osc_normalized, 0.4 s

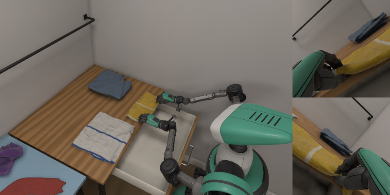R 569 -452 851, 61 1 -79, 79 4 61, 0, tips 14 40 125, 22 53 126, 3 53 126, -13 47 122, -27 49 109. L 580 -224 849, 62 -4 -78, -78 7 -62, 15, tips 16 -52 123, 21 -80 125, 4 -83 125, -12 -79 122, -28 -82 109. Base. Camera 267 681 1952, 25 -70 -67, -91 -41 9

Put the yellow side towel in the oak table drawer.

[0.000, 0.000, 0.000, 0.000, 0.000, 0.000, 1.00, 0.000, 0.000, 0.000, 0.000, 0.000, 0.000, 0.000, 0.000, 0.000, 0.000, 0.000, 0.000, 0.000, 0.000, 0.000, 0.000, 0.000, 0.000, 0.000, 0.000, 0.000, 0.91, 0.007, -0.030, -0.007, -0.004, 0.019, 0.000, 0.000, 0.007, 0.000, 0.000, 0.006, 0.000, 0.000, 0.007, 0.000, 0.000, 0.000, 0.000]
